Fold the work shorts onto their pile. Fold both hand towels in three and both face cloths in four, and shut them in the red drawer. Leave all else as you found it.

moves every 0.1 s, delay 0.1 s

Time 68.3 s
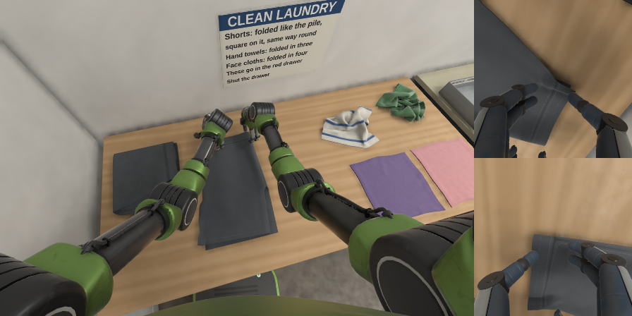C560 R511712402499600501547501412045t500468645i512531647m488531647e539637304 L473712392500600503455498589046t500532645i512469647m488469647e458637294 E495560

R493501502 L502503506498516501500
hold
R499500499500500500500 L500500500
hold
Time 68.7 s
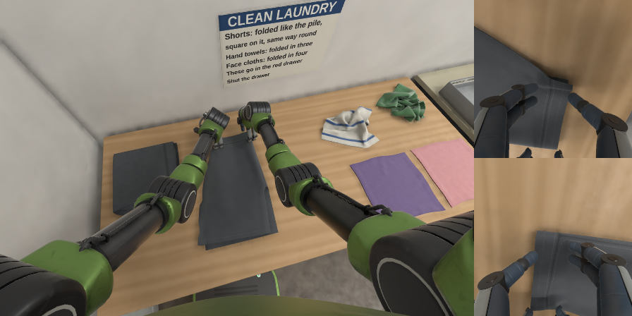C560 R508713403500600500547500412045t500468645i512531647m488531647e537635306 L474713394500600500471500596046t500532645i512469647m488469647e458635296 E495560

R500499498
hold
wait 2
R500501499 L501501498
R500503498 L502503498
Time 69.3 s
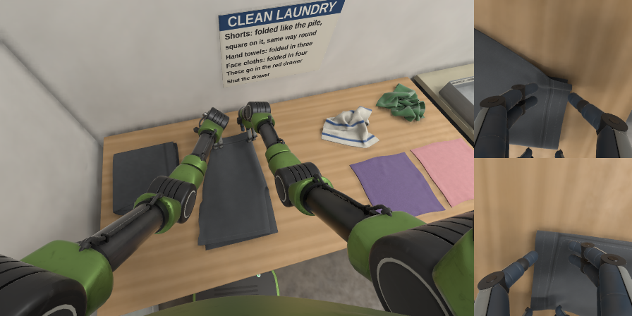C560 R508713403500600500547500412045t500468645i512531647m488531647e537635306 L474713394500600500471500596046t500532645i512469647m488469647e458635296 E495560

R500505498 L503505497499500499500
R500505497 L503505497
R500505498 L503505497
R500505497 L503505497
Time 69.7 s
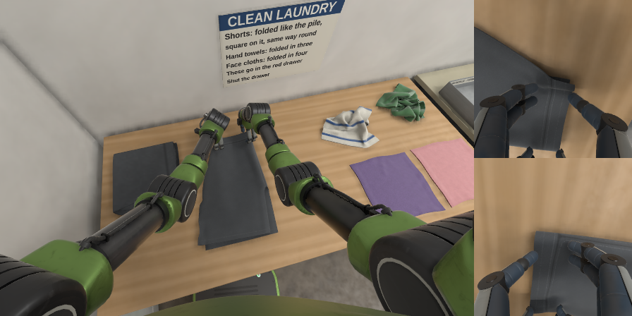C560 R508715403500600500547500412045t500468645i512531647m488531647e537635306 L475715394500600500471501596046t500532645i512469647m488469647e458634296 E495560

R500505497 L503506497
R500505497 L503505497
R500505498 L503505497
R500505498 L502505498
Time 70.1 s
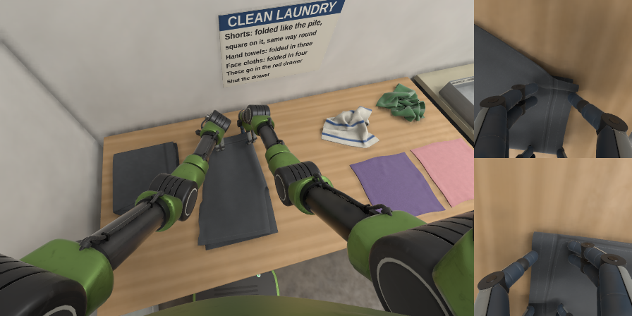C560 R508717402500600500547500412045t500468645i512531647m488531647e537634307 L476717393500600499471501596046t500532645i512469647m488469647e459634297 E495560

R500505498 L501505498
R500505498 L500505498
R500505499 L500505499
R500505499 L500504499
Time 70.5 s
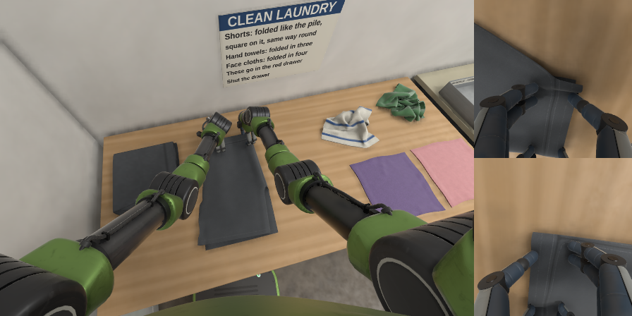C560 R508719402500600500547500412045t500468645i512531647m488531647e537634307 L476719393501600499471501596046t500532645i512469647m488469647e459633298 E495560

R500504499 L500504499
R500505498 L500504498
R500505498 L500505498
R500506498 L500505498
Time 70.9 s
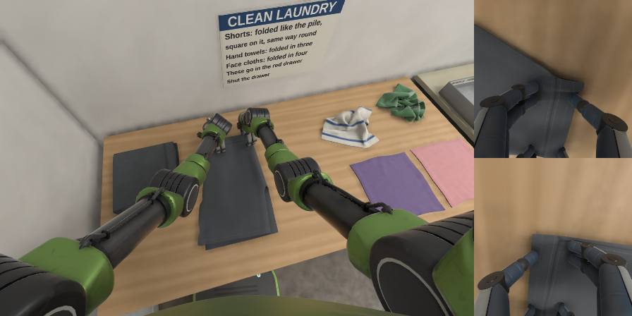C560 R508721403500600500547500412045t500468645i512530646m488531647e537632309 L477721393500600499471501596045t500532645i512469647m488469647e460632299 E495560

R500497498 L499498499
Ri500502501
Lt500501500
Ri500502501 L500499498
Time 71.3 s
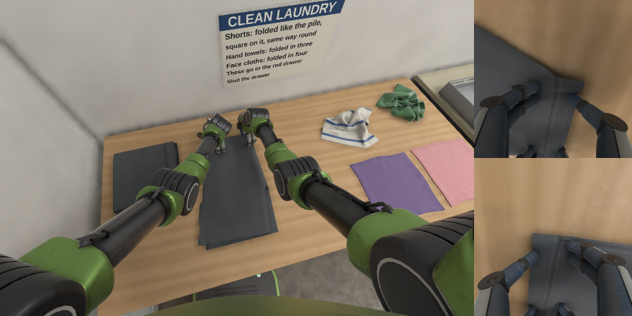C560 R508721403500600500547500412045t500468645i512530646m488531647e537633309 L476721393501600499471501596045t500531645i512469646m488469647e459632299 E495560

Ri500502501
Lt500501501
R500500498
R500501499i500503500 L500501499
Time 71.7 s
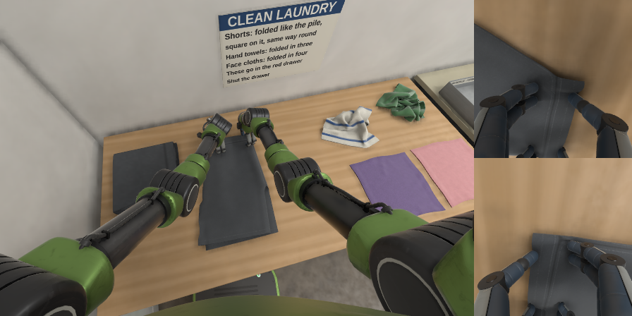C560 R508721402500600500547500412045t500468645i512530647m488531647e537633308 L477721393501600499471501596046t500532646i512469646m488469647e459632299 E495560

R500502499 L500502499
hold
L499502498t500501500
R501502498i500503501
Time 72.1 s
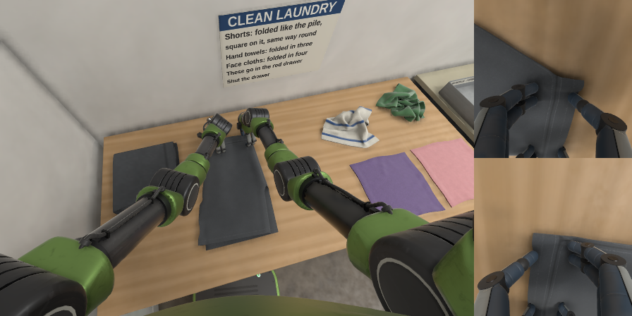C560 R508721403500600500547500412045t500468645i512530646m488531647e536632309 L477721393500600500471500596046t500532646i512469646m488469647e460632300 E495560

L499502498
Lt500501500
R501502498t500502500i500499501m500498500 L500503498t500497500i500502500m500502500
Rt500509498i500493499m500492498 Lt500491498i500506499m500507499
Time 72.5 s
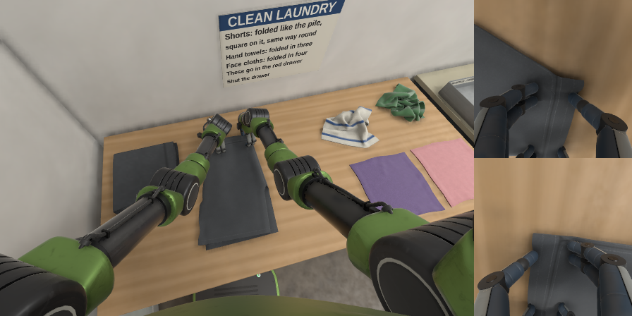C560 R508721403500600500547500412045t500469645i512530646m488531647e536632310 L477722394501600500471500596045t500531646i512469646m488469647e460631300 E495560

R501503498t500517496i500488498m500487497 Lt500486496i500511498m500511498
Rt500516495i500487497m500487497 L499502498t500486496i500511498m500511498
Rt500513497i500488498m500488498 Lt500487497i500511498m500512498
Rt500505499i500492499m500494499 Lt500493499i500507499m500507499
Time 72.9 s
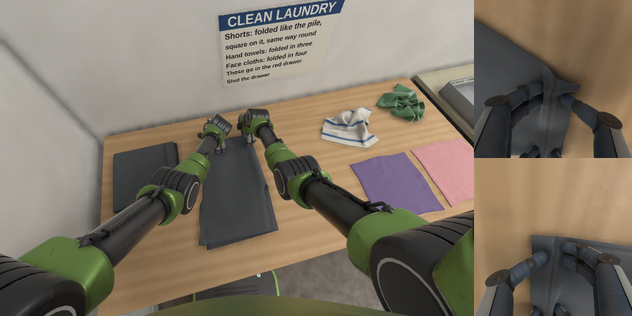C560 R508722403500600500547500412016t500485641i512520644m488518644e536632310 L477722393501600499471501596021t500517642i512480645m488479645e460631301 E495560

R499501499t500499502i500496501m500498501 L499502498t500498501i500503500m500504500
Rt500497503i500498501 Lt500501502i500501501
R500502499t500496503i500499501m500501502 L499502498t500502502i500500501m500501501
Lt500503502
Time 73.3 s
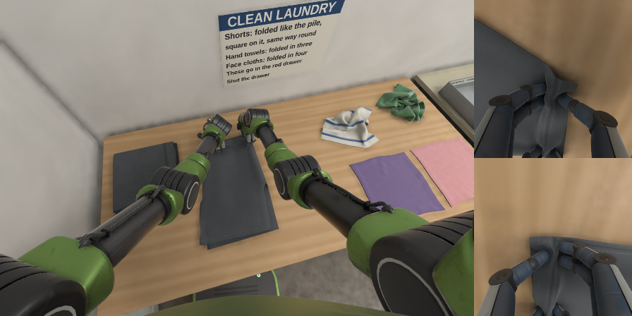C560 R508722403500600500547500412016t500484644i512518645m488516645e536632310 L477722394501600500471501596018t500516643i512482645m488481645e460631301 E495560

Rt500498501i500500501m500502501 Li500499501m500500501
Rt500496501i500502501m500504501 Lt500504501i500498501m500498500
Rt500494501i500504501m500506501 Lt500506501i500496501m500497500
Rt500493501i500505501m500507501 Lt500507501i500495501m500496501
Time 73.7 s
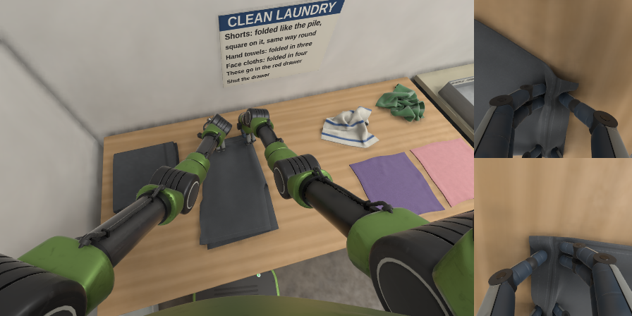C560 R508722403500600500547500412021t500481644i512519645m488518645e536631311 L477722394501600500471500596022t500519644i512481645m488480645e460631301 E495560

R500502498t500494501i500505501m500507501 L499503498t500506501i500495501m500496501
Rt500495501i500505502m500507502 Lt500505501i500495501
Rt500501500i500502501m500501501 Lt500500501i500499501m500499501
Rt500508498i500497500m500495499 Lt500492498i500505499m500505499
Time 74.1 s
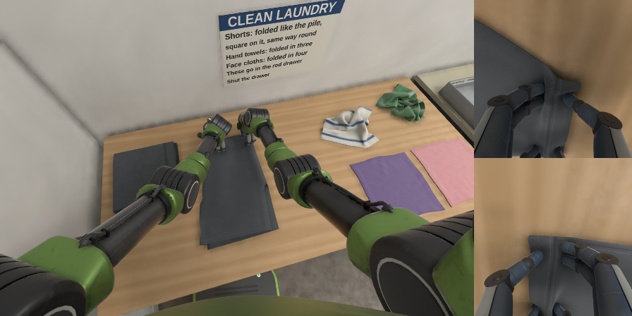C560 R508722403500600500547500412028t500476645i512521645m488521646e536632310 L477722394501600500471501596028t500524645i512479645m488479646e460631301 E495560

Rt500515495i500492498m500490497 Lt500484494i500510497m500511497
Rt500516494i500489497m500488496 L499502497t500482493i500513496m500513496
Rt500516493i500486496m500487496 Lt500482492i500515495m500515495
Rt500510497m500491498 Lt500487495m500513496
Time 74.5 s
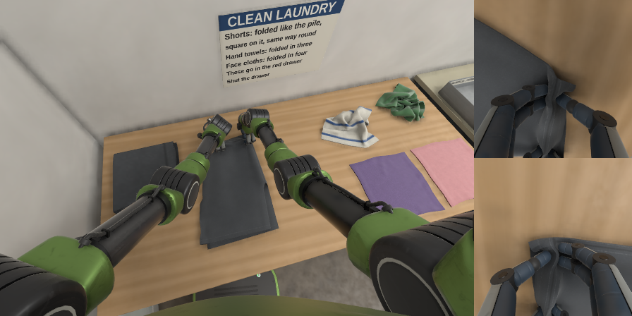C560 R508722403500600500547500412003t500491640i512513643m488511643e536632310 L477722393501600499471501596007t500510640i512486644m488486644e460631301 E495560

R500501499t500505499i500494499m500495499 L499502499t500492498i500510497m500510497
R500502499t500500501i500499501m500498501 L499503498t500497501i500507499m500507499
Rt500498502i500500502m500500502 Lt500500501i500505499m500505499
Rt500497503i500502502m500501502 Lt500502502i500503500m500503500
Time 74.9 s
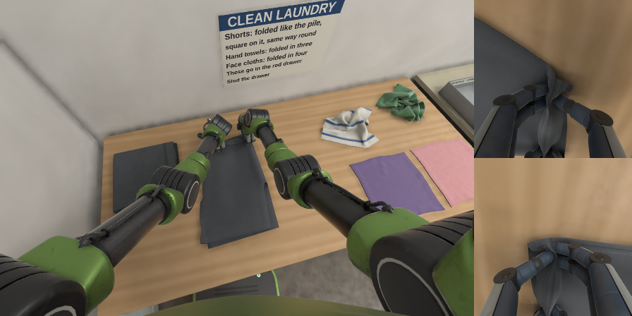C560 R508722403500600500547500412003t500491642i512511644m488510644e536632311 L477722394501600500471501596005t500509641i512487645m488486645e460631301 E495560

Rt500498502i500501501 L498503498t500499501i500505499m500505499
Rt500498501i500501501 Li500506499m500506499
Rt500504499i500497500m500497500 Lt500492497i500511496m500511496
Rt500512495i500491498m500491497 L499503498t500485493i500516493m500516493
R500502498t500519490i500485494m500485494 Li500516493m500517493
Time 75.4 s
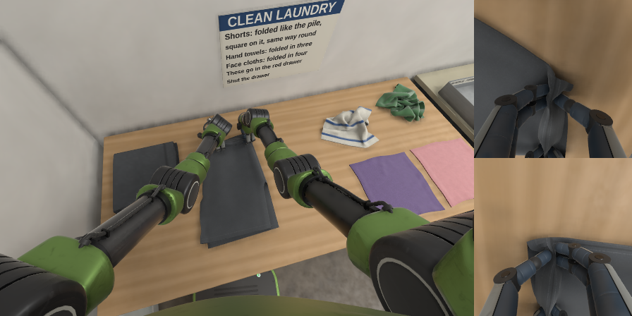C560 R508722403500600500547500412003t500490643i512511644m488510645e536631311 L477722394501600500471500596005t500509641i512487645m488487645e460631301 E495560

Rt500518490m500485494
R500502499i500486494 Lt500486493i500516493
hold
L498502498
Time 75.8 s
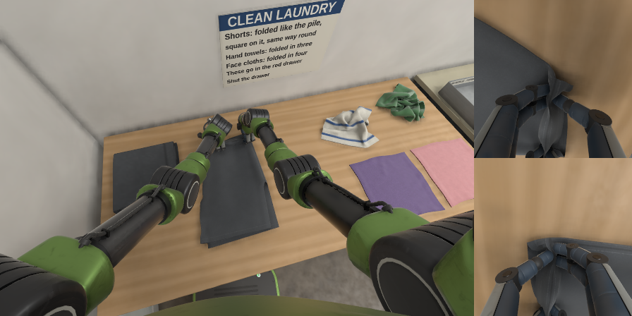C560 R508722403500600500547500412000t500492642i512508644m488509644e536632311 L477722394501600500471501596002t500507641i512489645m488487645e460631301 E495560

hold
L498503498
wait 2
R500495498502499500500 L499495497502500501500
R500487497504499501500 L499488497503500501500
R501481496505500501500 L499481495505500502500
R502476494506500501500 L500476494506500502500
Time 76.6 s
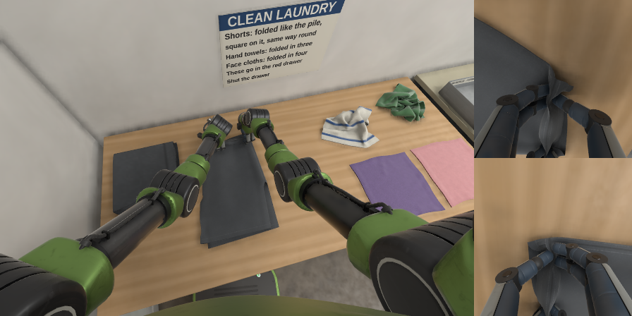C560 R508720402499600502547502412000t500492642i512507643m488507644e538636305 L477720393500600502471498596001t500507640i512490645m488488645e459635295 E495560

R502475492506500501500t500518491m500487494 L501475492506500502500
R502476491505500501500 L501476491505500501500m500516493
R502477491505500501500 L501478490505500501500
R502479491505500501500t500518490m500486494 L501480490505500501500
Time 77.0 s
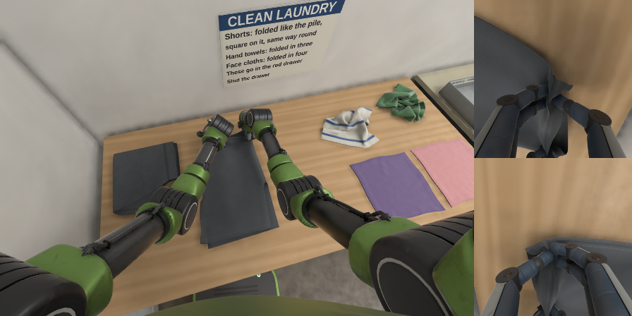C560 R509712400498600509547509412000t500492643i512507643m488507644e540642297 L477712391498600508471492595001t500507640i512490645m488488645e458641288 E495560

R502485493 L501485493
R501492495502500501500 L501492495502500501500
L500497497
Ri500487495 L500499499
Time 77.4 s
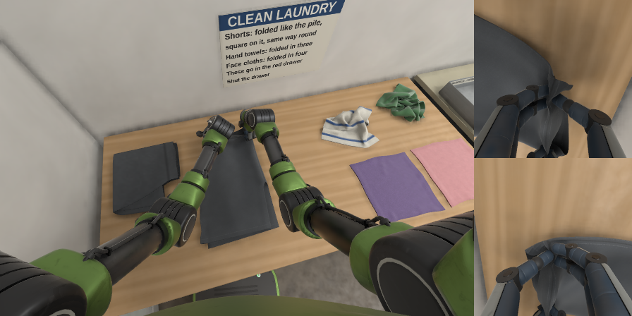C560 R509708399497599512547513413000t500492643i512507644m488507644e541645293 L478708389497599512471488595001t500507640i512490645m488489645e457643284 E495560

hold
hold
hold
R502488492503500500500 L501487492503500500500
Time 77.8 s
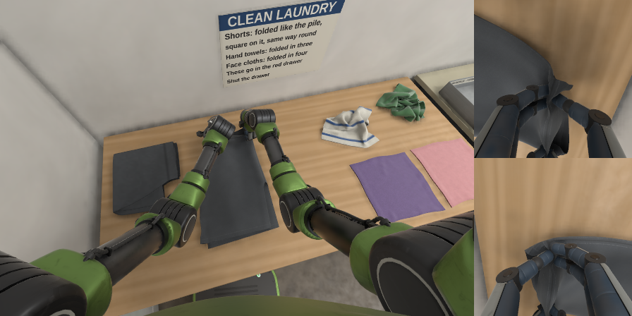C560 R509708398496599512547513413000t500492643i512506644m488507644e541645292 L478708389497599512471488595001t500507640i512490645m488489645e457643284 E495560

R504477485505500501500 L503476485505500501500
R506469478507499502500 L505469478508500502500
R507467474508499502500 L507468475508500502500
R508470472508499502500 L507470473508500502500
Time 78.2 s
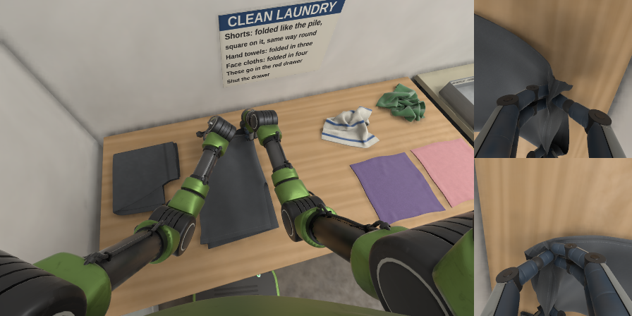C560 R511701394495598518547518414000t500492643i512506644m488507644e543649282 L479701384496598518472481594000t500507640i512490645m488489645e456648275 E495560

R508473472508500501500 L507472473508500502500
R508476471507500501500 L507476471507500502500
R508477469507500501500 L507477469506500502500
R508478466506500502500m500486494 L508479467506500502500
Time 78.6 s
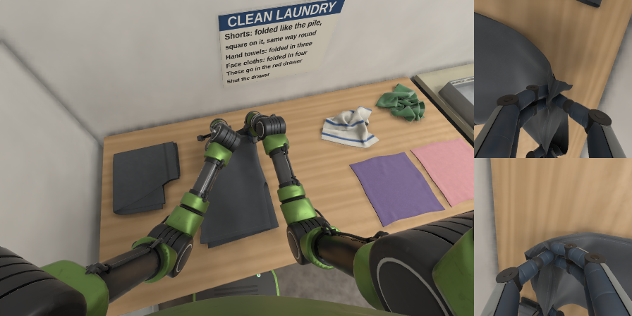C560 R513692385493596527547527416000t500492643i512506644m488507644e547654270 L481692376493596527472473592000t500507640i512490645m488489645e454652265 E495560

R509479464506499502500 L508480465506499502500
R509482463506499501500 L509483463506499501500
R509485463506500501500 L509485463505500501500
R509488463505500501500 L509488463505500501500
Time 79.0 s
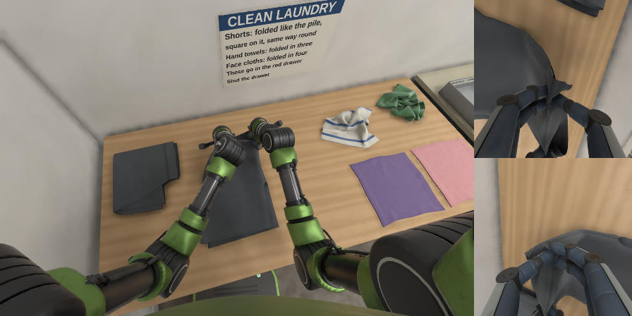C560 R516685374491594534547534419000t500492643i512506644m488507644e550656256 L484685365492594534472465590000t500507640i512490645m488489645e451654255 E495560

R509490463504500501500 L509490463505500501500
R510492462504500501500 L509491462504500501500
R510493461504500501500 L509493461504500501500
R510494460504499501500 L509494461503500501500
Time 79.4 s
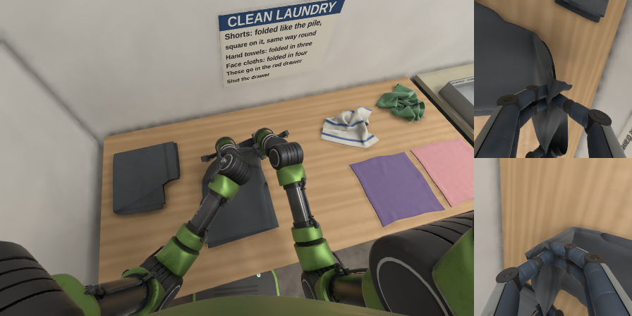C560 R519682362490592539547539420000t500492643i512506644m488507644e554656242 L487682353491592539473460588000t500507640i512490645m488489645e447656246 E495560

R510495460503499500500 L510495460503500501500
R510496461503500500500 L510496461503500501500
R510498461503500500500 L510498461503500501500
R510501461503500501500 L509501461503500501500
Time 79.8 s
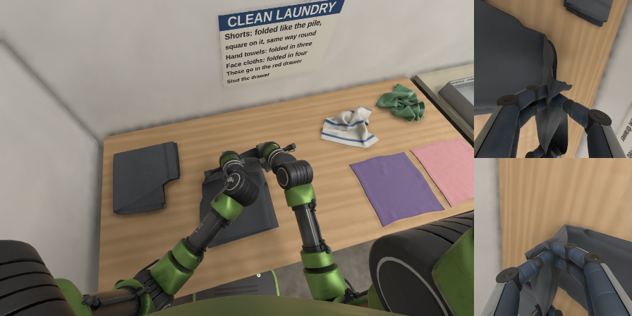C560 R523680349489590542547542422000t500492643i512506644m488507644e557653227 L491680340489590542473456586000t500507640i512490645m488489645e442656240 E495560

R510503461 L509503461
R510505461502500501500 L509505461502500501500
R510507461502500500500 L509507461502500501500
R510509461502499500500 L509508462
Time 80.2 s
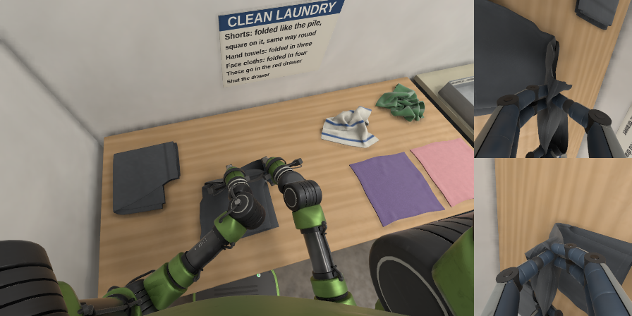C560 R526681336488589545546545424000t500492643i512506644m488507644e560648212 L494681328488589545474454585000t500507640i512490645m488489645e437656236 E495560

R510510462502499500500 L509510463502500500500
R510511463 L509512464
R509513464501500500500 L509514464
R509517465501500500500 L509516465
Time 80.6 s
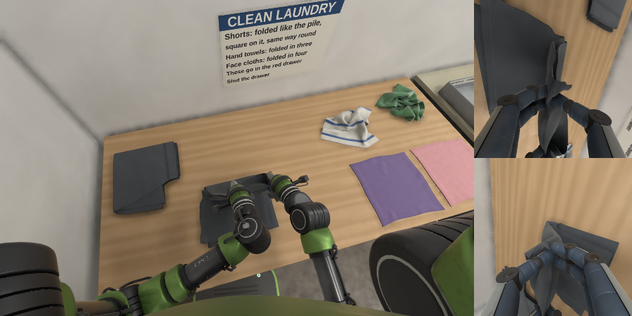C560 R529685324488588547547547425000t500492643i512506644m488507644e562641199 L497685315488587547474451584000t500507640i512490645m488489645e432656235 E495560

R509520466 L508519466
R509522467 L508522467500500501500
R508524469 L507523469
R508526471 L507525471
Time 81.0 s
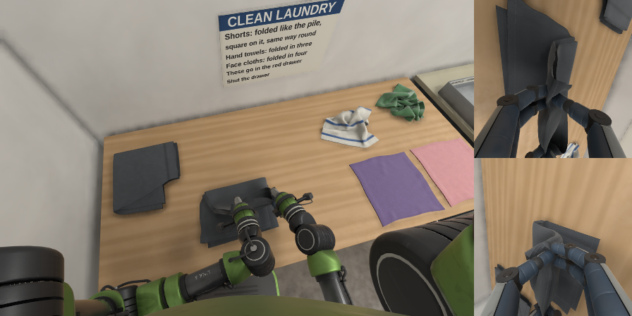C560 R532691313487587547547547425000t500492643i512506644m488507644e562633189 L500692304488587548474451583000t500507640i512490645m488489645e430655236 E495560

R507528474 L506527474
R507530476500500499500 L506530476499499499500
R506532478499499499500 L505532478
R505534482 L504534482498500499500
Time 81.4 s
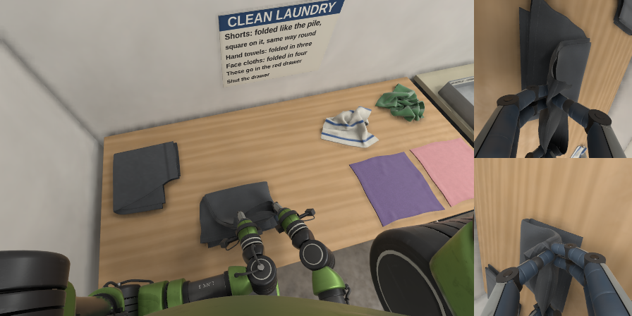C560 R535701304488587547547547425000t500492643i512506644m488507644e560630185 L503701296487587548474451583000t500507640i512490645m488489645e430655238 E495560

R504536486i500488494 L503535486
R502537490499499499500t500519490 L502537490498500500500
R502536493 L501536493
R501526496 L500526496
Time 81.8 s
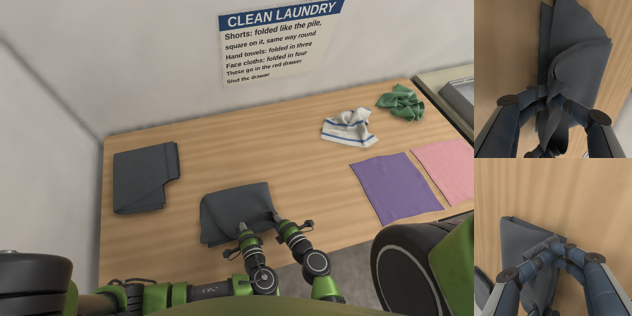C560 R536713299488588546548546425000t500492643i512506644m488507644e555631186 L504713291488588546474452584000t500507640i512490645m488489645e432656239 E495560

Rm500486494 L500514498
hold
hold
Ri500487494
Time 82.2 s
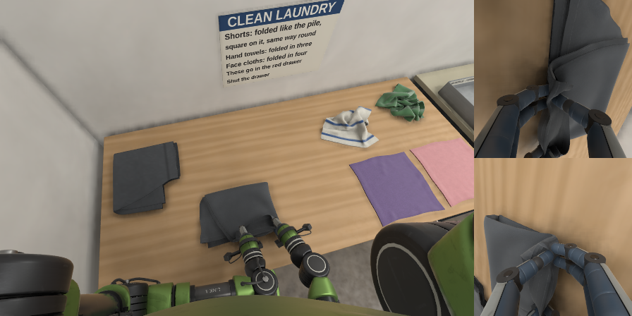C560 R536718299488588546549545425000t500492643i512506644m488507644e554632187 L504718290488588546474453584000t500507640i512490645m488489645e433656239 E495560

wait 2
R500500501499500500500t500514492i500492496m500490495 L500500500499500500500t500491496i500510496m500511495
R500500500498500500500t500494500i500510501m500509501 L500500500498500499500t500509503i500492501m500494500
R500500500498500499500t500471503i500529503m500525503 Lt500532505i500474502m500474502
R500500500498499499500t500467504i500535503m500532503 L499499500498500499500t500533505i500467502m500469502
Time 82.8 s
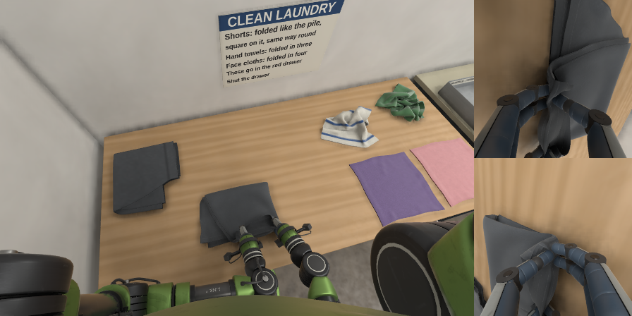C560 R536718298488589545549544425004t500489643i512511644m488511645e554632187 L504718290488589545474454585009t500512642i512486645m488485645e433656239 E495560

R500499500498499499500t500463501i500530501m500528501 L500498500498500499500t500535501i500473501m500473501
R500498500498499499500t500481499m500519499 L500498499497500499500t500518499
R499498499498499499500t500493499i500507499m500510499 L500498499t500507499m500494499
R499498499498499499500t500501500m500507500 L500498499497500500500t500499500
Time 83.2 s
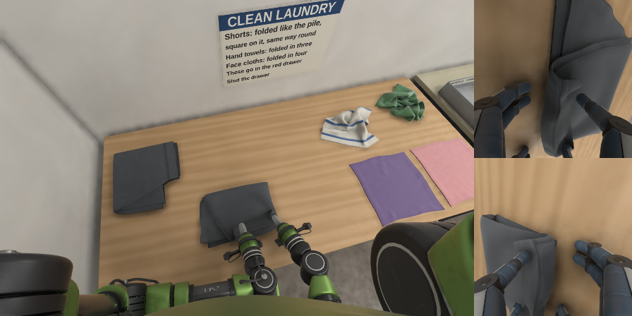C560 R536718298489590542550542424074t500452645i512544647m488542647e554632187 L504718290489590542473456586076t500549645i512456647m488456647e432656238 E495560

R500498499497499499500i500501500m500505500 L500498500497500500500
R500498500496499499500 L500498500496500499500
R500497500496499499500m500501500 L500497500496500499500
R500497500496499498500m500499500 L500497500496500499500
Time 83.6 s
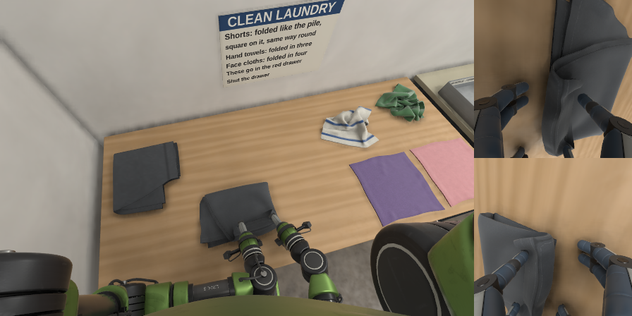C560 R536717298489591539552539424076t500453646i512545647m488547647e554632187 L504717290489592539473460588075t500547645i512455647m488455647e432656238 E495560

R500497500496498498500 L500497500496500499500
R500497500496498498500 L500497500496500499500
R500496500496498499500m500499500 L500496500496500499500
R500495500496499499500 L499496500496500499500
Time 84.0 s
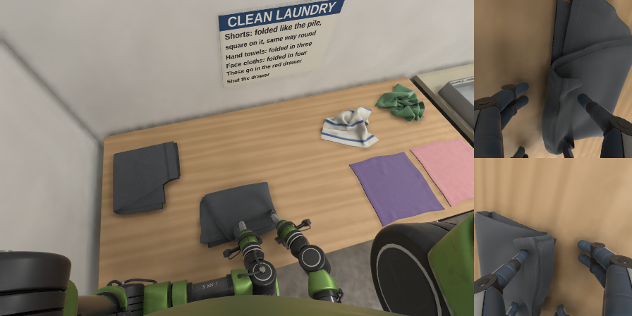C560 R536716298491593535554534423076t500453646i512546647m488546647e554633188 L504716290491593534473464589075t500547645i512455647m488455647e431656238 E495560

R499495500496499498500 L499495500496500499500
R500496500496499498500 L499496500496500499500
R500497500 L500497499497500499500
hold
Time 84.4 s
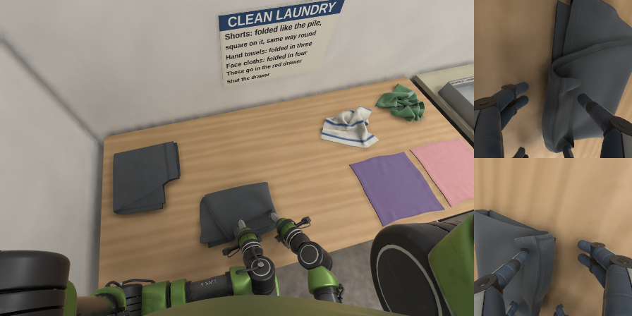C560 R537715298492595530556530422075t500453646i512546647m488546647e555633188 L504715289492595530472469591075t500547645i512455647m488455647e431656237 E495560

L500499500
hold
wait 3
R499500500 L500501501
hold
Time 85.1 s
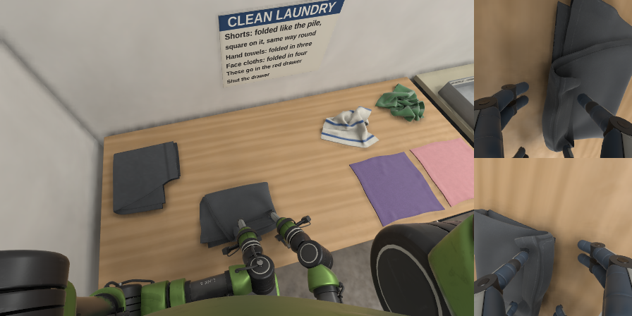C560 R537715298492595530556529422075t500453646i512546647m488546647e555633188 L504714289492595529472470591075t500547645i512455647m488455647e431655237 E495560

hold
hold
R497484508498499499500t500503500i500497500m500497500 L494484507499500499500t500499500
R494470517496499499500t500505500i500496500m500496500 L489470514497500499500t500494500i500504500m500504500
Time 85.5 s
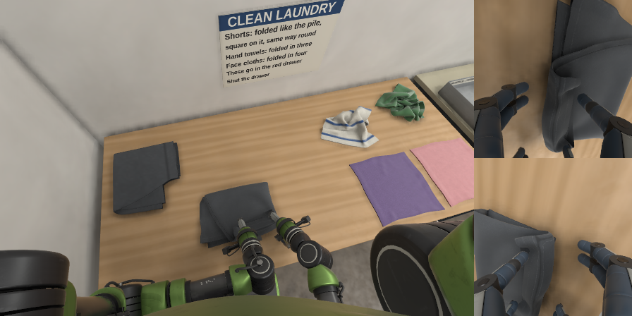C560 R536715298492595529556529422075t500453646i512545647m488546647e556634189 L504715290492595529472470591075t500547645i512455647m488455647e430655237 E495560

R491467525495500498500t500502500i500498500m500498500 L483467521495500498500t500497500i500502500m500502500
R489476528493501498500t500506500i500495500m500495500 L480476526494500498500t500493500i500505500m500506500
R487488531491501497500t500499500i500501500m500499500 L475488529492500498500t500501500i500500499m500501500
R486495535490502497500i500501500m500501500 L472495532491500498500
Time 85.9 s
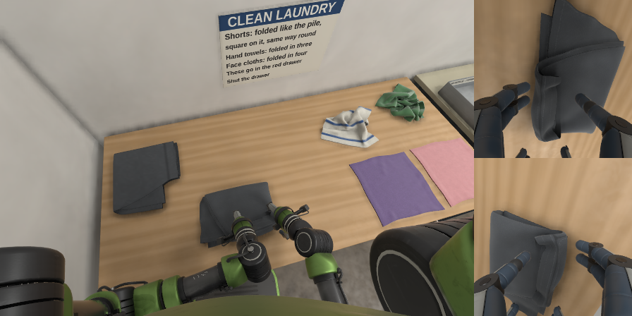C560 R533705306494597523557523421066t500459646i512541647m488542647e562640197 L499705297494597523471476593066t500541645i512458647m488458647e428655234 E495560

R485499538489502497500m500502500 L469499535490500498500i500498500m500498500
R483500540489502497500 L466500537489500497500
R482501540489502497500 L465501538489500497500
R482501540489502497500 L466502539490500497500
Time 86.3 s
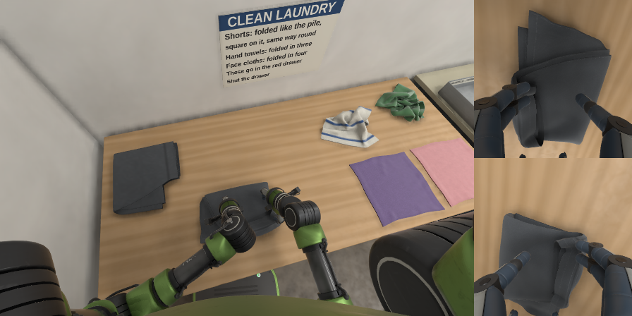C560 R528705318497599511556511418070t500456646i512543647m488543647e561650216 L489705308497599510471489595070t500544645i512457647m488457647e431655229 E495560

R482504540489502497500 L469504539490500497500
R482506539489502496500 L472507538490500497500
R481512538490503495500 L474513537490500497500
R483517535491503495500 L477517535491500497500
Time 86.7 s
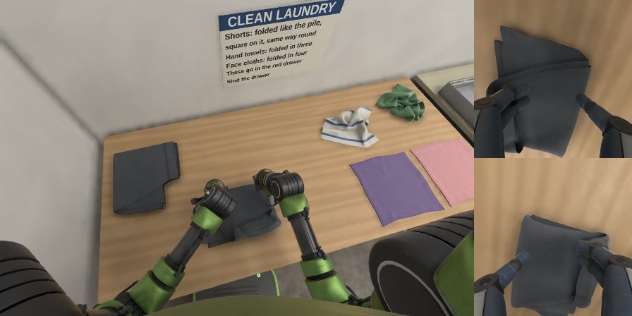C560 R523707331502600498554498416070t500456646i512543647m488543647e556655237 L479707320501600497471503596070t500544645i512456647m488457647e438656233 E495560

R487514524494502496500 L484514525494500498500
hold
R498502503
hold
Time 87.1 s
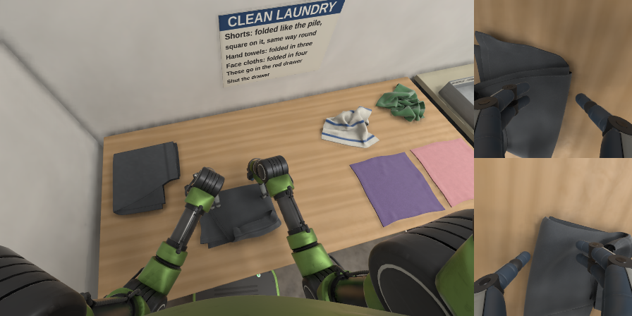C560 R519711338506599491552489415070t500456646i512543647m488543647e553656246 L474711327504599490471511595070t500544645i512456647m488457647e442656237 E495560

hold
R500499499
hold
L500500500
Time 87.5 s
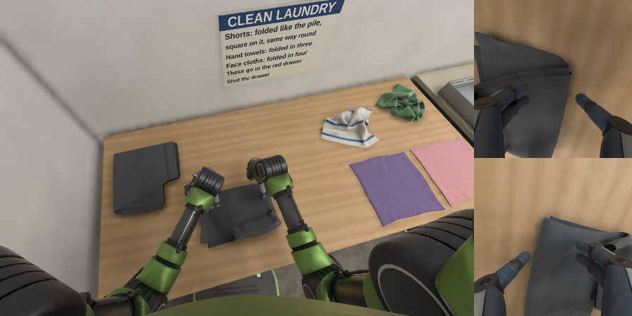C560 R519711339506599491552490415070t500456646i512543647m488543647e553656247 L474711328503599490471510595070t500544645i512456647m488457647e441656238 E495560

R500502499 L500502499
R500504498 L501504498
R501506498500501500500 L501506498
R501506499 L501507498
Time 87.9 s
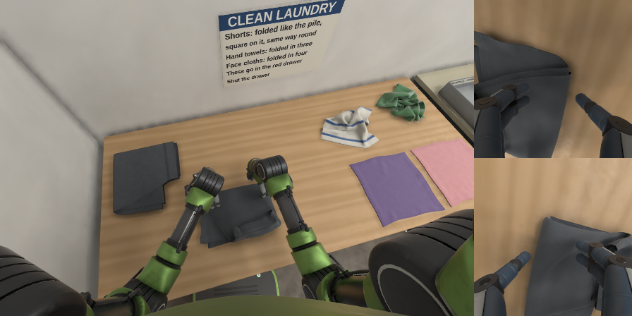C560 R519712338506599491552490415070t500456646i512543647m488543647e553656246 L474712328503599490471510595070t500544645i512456647m488457647e441656238 E495560

R501506499 L501507499499500500500
R500507499500500501500 L502507499
R500507499 L502506499
R501507499 L502507499
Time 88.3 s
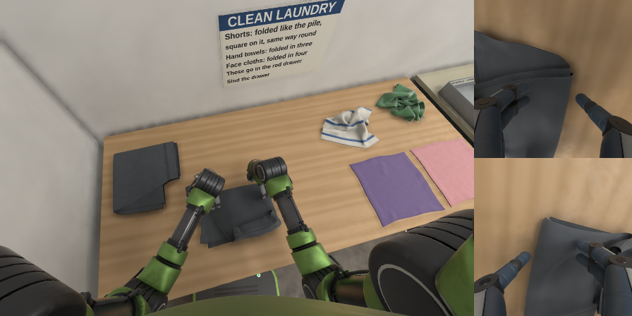C560 R519715338505599491551490415070t500456646i512543647m488543647e553656246 L474715328503599490471511595070t500544645i512456647m488457647e442656238 E495560

R501506499 L501507499
R501506499 L501507499
R500506499 L501506499
R500506499 L501506499
